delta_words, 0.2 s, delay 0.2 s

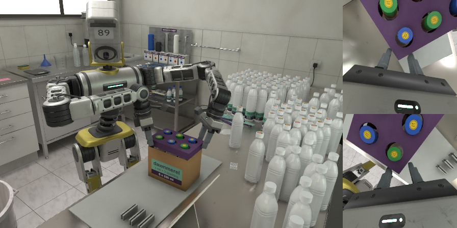R -74 499 926, 18 98 5, 25 0 -97, 45. L 144 510 934, -30 95 -9, -25 2 97, 45. Base. Camera 687, 1 38 92, 100 -3 0

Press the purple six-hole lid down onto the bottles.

R left 4 down 6 near 1 tipright 1 close 1 L left 7 down 5 near 1 tipaway 0 close 1
